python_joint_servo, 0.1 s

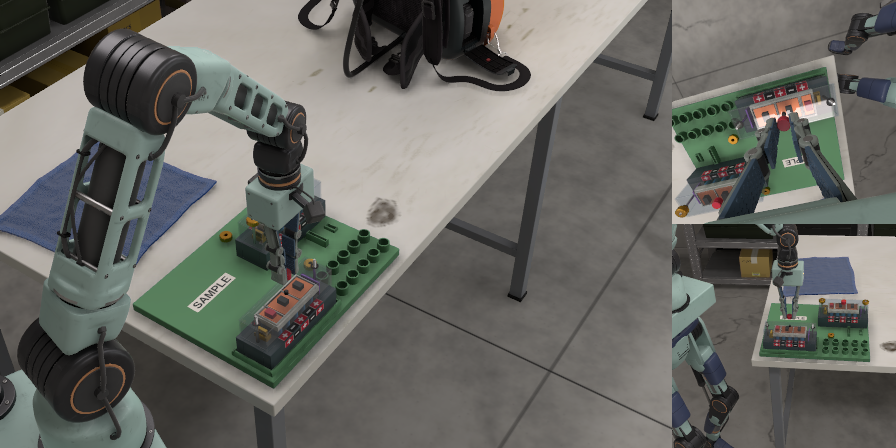R joints -8 19 19 117 -9 45 -81, 411 171 1024, 0 -1 -100, -92 -39 0, 18. Torso joints 423. Base. Camera -101 -791 2066, 40 64 -66, 84 -54 0
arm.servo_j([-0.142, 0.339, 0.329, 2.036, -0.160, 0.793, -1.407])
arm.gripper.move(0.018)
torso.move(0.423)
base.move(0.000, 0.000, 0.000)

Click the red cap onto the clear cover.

arm.servo_j([-0.152, 0.376, 0.319, 2.049, -0.180, 0.745, -1.390])
arm.gripper.move(0.008)
